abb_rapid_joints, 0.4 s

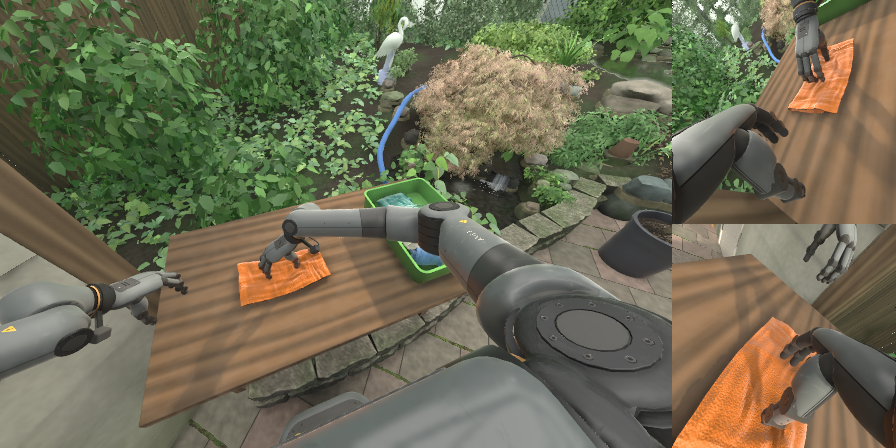R joints 57 35 -73 80 95 -46 -47, 555 9 37, 0 1 -100, 0 100 1, 75, tips 17 1 124, 28 92 125, 6 93 125, -17 93 121. L joints 72 96 -107 123 71 -14 10, 493 300 126, 1 1 -100, -76 65 0, 69, tips 16 -4 124, 27 -89 125, 6 -90 124, -16 -90 121. Torso joints 707. Base. Camera 125 -26 682, 64 -23 -73, -33 -94 0
T_ROB_R: MoveAbsJ [57.0,34.6,-73.2,80.3,95.3,-46.2,-47.4], vmax, fine, tool0;
T_ROB_R: g_MoveTo 75.2;
T_ROB_R: Set_thumb [17.1,0.9,123.7];
T_ROB_R: Set_index [27.7,92.4,124.9];
T_ROB_R: Set_middle [5.6,92.7,124.6];
T_ROB_R: Set_ring [-16.7,92.8,121.2];
T_ROB_L: MoveAbsJ [71.6,96.1,-107.0,123.2,71.3,-14.0,10.2], vmax, fine, tool0;
T_ROB_L: g_MoveTo 69.4;
T_ROB_L: Set_thumb [16.4,-3.8,123.8];
T_ROB_L: Set_index [27.4,-89.3,124.7];
T_ROB_L: Set_middle [5.6,-90.2,124.3];
T_ROB_L: Set_ring [-16.4,-90.0,121.4];
Set_torso [707.3];
Set_base [0.0,0.0,0.0];

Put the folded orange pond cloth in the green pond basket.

T_ROB_R: MoveAbsJ [56.2,33.2,-73.3,78.1,95.2,-45.7,-48.8], vmax, fine, tool0;
T_ROB_R: g_MoveTo 75.6;
T_ROB_R: Set_thumb [16.3,1.4,123.7];
T_ROB_R: Set_index [27.6,92.2,124.8];
T_ROB_R: Set_middle [5.6,92.5,124.6];
T_ROB_R: Set_ring [-16.6,92.6,121.2];
T_ROB_L: g_MoveTo 69.8;
T_ROB_L: Set_thumb [16.5,-3.8,123.8];
T_ROB_L: Set_index [27.3,-88.8,124.7];
T_ROB_L: Set_middle [5.6,-90.4,124.3];
T_ROB_L: Set_ring [-16.2,-89.4,121.4];
